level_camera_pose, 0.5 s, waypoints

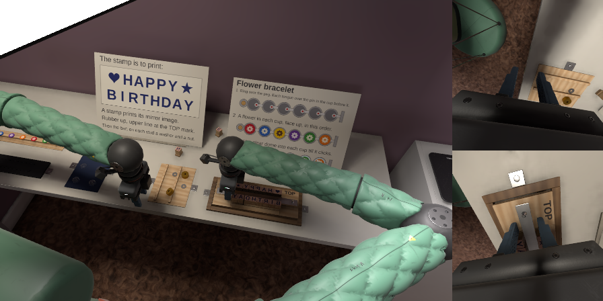R 35 889 550, 0 100 0, 17 0 99, 36. L -240 846 497, 0 100 0, 17 0 99, 36. Camera 1724, 2 78 63, 100 -3 0
R509722387500600500517500599036 L440711374500600500517500599036

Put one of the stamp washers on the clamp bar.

R509718387500600500517500599036
